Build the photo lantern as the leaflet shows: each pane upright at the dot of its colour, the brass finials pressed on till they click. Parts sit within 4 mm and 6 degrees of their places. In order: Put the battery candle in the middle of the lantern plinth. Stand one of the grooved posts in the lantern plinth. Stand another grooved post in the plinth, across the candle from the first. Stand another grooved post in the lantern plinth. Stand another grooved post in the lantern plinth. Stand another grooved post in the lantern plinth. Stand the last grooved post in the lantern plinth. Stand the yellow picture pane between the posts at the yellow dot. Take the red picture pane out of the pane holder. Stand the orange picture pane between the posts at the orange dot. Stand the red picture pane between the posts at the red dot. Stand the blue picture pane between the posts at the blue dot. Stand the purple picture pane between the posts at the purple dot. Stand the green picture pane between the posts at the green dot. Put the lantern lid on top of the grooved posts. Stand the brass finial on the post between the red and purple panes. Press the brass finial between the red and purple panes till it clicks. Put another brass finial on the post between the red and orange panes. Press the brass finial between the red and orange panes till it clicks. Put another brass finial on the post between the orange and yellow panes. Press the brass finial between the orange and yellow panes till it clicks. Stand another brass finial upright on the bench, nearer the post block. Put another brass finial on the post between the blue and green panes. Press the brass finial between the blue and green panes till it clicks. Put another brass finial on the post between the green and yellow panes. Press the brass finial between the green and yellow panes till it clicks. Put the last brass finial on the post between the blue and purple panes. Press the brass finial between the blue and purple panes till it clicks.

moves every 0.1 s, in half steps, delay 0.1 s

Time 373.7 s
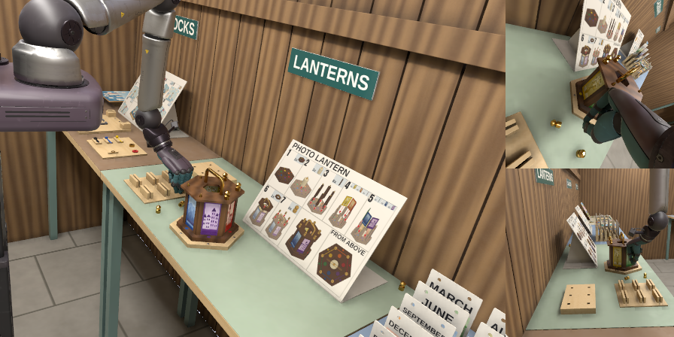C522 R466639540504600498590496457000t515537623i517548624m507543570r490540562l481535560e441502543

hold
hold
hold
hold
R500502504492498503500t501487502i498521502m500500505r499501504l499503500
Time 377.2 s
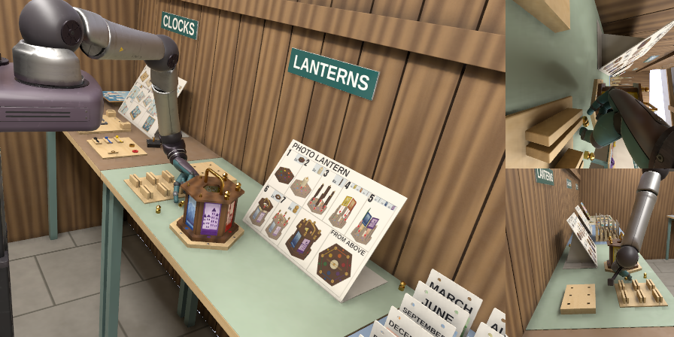C522 R468658553486574434596494473016t515525624i515569625m507543575r490540566l478539560e443544545

hold
R500500498t500504500i500496500
R500502498
Ri500495500
Rt499503500i500495500
Rt499503500i500495500
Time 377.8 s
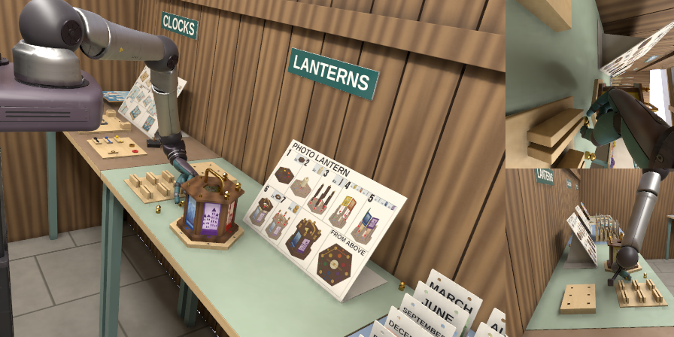C522 R468658553486574434596494473010t515529624i515564625m507543575r490540566l478539560e443545545

Rt500503500i501495500
Rt500503500i500495500
Rt500503500i500495500
Rt500504500i500495500
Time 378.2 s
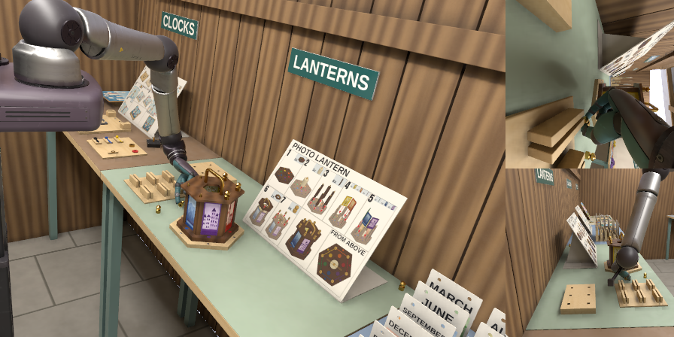C522 R468658553486574434596494473004t515532624i516558626m507543575r490540566l478539560e443545545

Rt501503499i501495498m500500499l501500499
Rt501511496i502488495m500500497r500501498l501501498
Rt502519493i503481491r500500497l501500497
Rt502521493i503481492m500500497r500500497l501500497
